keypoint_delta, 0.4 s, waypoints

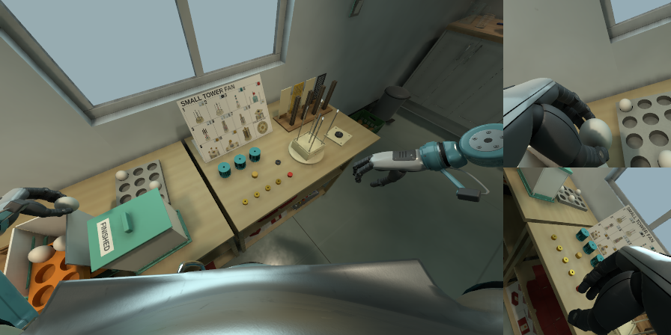R 336 422 249, -2 100 3, -89 -3 46, 25, tips 15 27 125, 21 67 125, 5 67 125. L -524 439 184, 17 93 32, 76 8 -64, 35, tips 15 -20 124, 22 -71 125, 4 -70 125. Base. Head -3 55. Camera 675, 0 82 58, 100 0 0

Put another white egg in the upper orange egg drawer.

R500500500504500498496500502t500500499i500500500m500500500 L512502398479499521492502489t501488498i499509498m500503499 B500500500
